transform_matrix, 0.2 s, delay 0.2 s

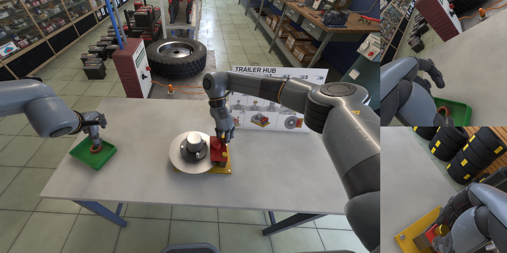R 526 -154 964, 0 1 -100, -96 -29 0, 18, tips 16 30 123, 25 63 124, 6 66 124, -14 42 57. L 490 304 1037, 1 0 -100, -97 -26 -1, 29, tips 18 -16 108, 27 -78 109, 6 -44 75, -13 -40 66. Head -2 49. Camera 128 -3 1481, 66 -2 -75, -4 -100 0
right matrix: 0.293 -0.956 -0.003 0.526 -0.956 -0.293 0.008 -0.154 -0.009 0.001 -1.000 0.964; gripper: 0.018; thumb: 0.016 0.030 0.123; index: 0.025 0.063 0.124; middle: 0.006 0.066 0.124; ring: -0.014 0.042 0.057
left matrix: 0.256 -0.967 0.011 0.490 -0.967 -0.256 0.004 0.304 -0.001 -0.011 -1.000 1.037; gripper: 0.029; thumb: 0.018 -0.016 0.108; index: 0.027 -0.078 0.109; middle: 0.006 -0.044 0.075; ring: -0.013 -0.040 0.066
head: -0.037 0.851

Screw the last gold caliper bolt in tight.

right matrix: 0.296 -0.955 -0.002 0.526 -0.955 -0.296 0.010 -0.153 -0.010 -0.001 -1.000 0.963; gripper: 0.027; thumb: 0.017 0.027 0.123; index: 0.026 0.069 0.124; middle: 0.006 0.071 0.124; ring: -0.013 0.040 0.066
left matrix: 0.257 -0.966 0.011 0.490 -0.966 -0.257 0.004 0.304 -0.001 -0.011 -1.000 1.037; thumb: 0.018 -0.015 0.108
